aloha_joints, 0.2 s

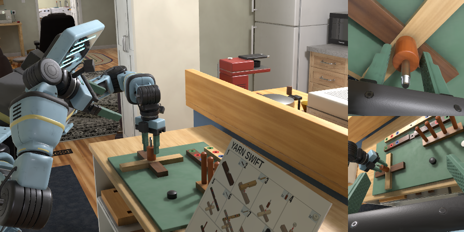R joints 116 56 -21 129 -79 88 59, 397 -198 366, 60 63 -50, 48 -78 -41, 110. L joints 141 51 -102 117 -77 88 117, 453 229 76, 0 0 -100, 79 -61 0, 42. Torso joints 346. Base. Camera 664 -1414 682, -7 96 -28, 100 6 -3
[2.456, 0.896, -1.772, 2.043, -1.351, 1.535, 2.041, 0.38, 2.031, 0.978, -0.367, 2.252, -1.377, 1.541, 1.023, 1.00, 0.346, 0.000, 0.000, 0.000]

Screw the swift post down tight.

[2.496, 0.888, -1.823, 2.040, -1.332, 1.509, 2.541, 0.38, 2.029, 0.979, -0.366, 2.254, -1.377, 1.540, 1.023, 1.00, 0.346, 0.000, 0.000, 0.000]
